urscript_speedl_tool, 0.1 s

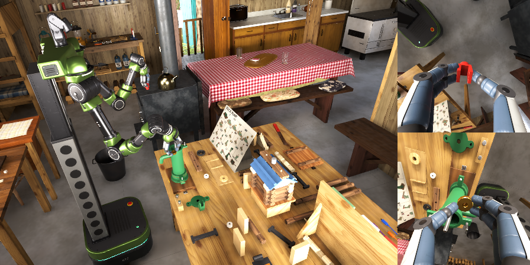R -196 893 1234, 1 99 12, -80 8 -59, 21, tips 0 -18 145, 12 22 146, -12 17 147. L -460 818 2027, 0 100 1, 31 -1 95, 18, tips 0 18 144, 12 -17 145, -12 -17 145. Base. Camera 1190, -4 54 84, 100 7 0

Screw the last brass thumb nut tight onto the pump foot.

speedl(in_tool([0.000, 0.000, 0.000, 0.00, 0.00, 0.00]), a=5) # right
rq_move(242) # right
set_thumb([0.000, 0.000, 0.000]) # right
set_index([0.000, 0.000, 0.000]) # right
set_middle([0.000, 0.000, 0.000]) # right
speedl(in_tool([0.000, 0.000, 0.000, 0.00, 0.00, 0.00]), a=5) # left
rq_move(247) # left
set_thumb([0.000, 0.000, 0.000]) # left
set_index([0.000, 0.000, 0.000]) # left
set_middle([0.000, 0.000, 0.000]) # left
set_base([-0.024, -0.145, 0.31])
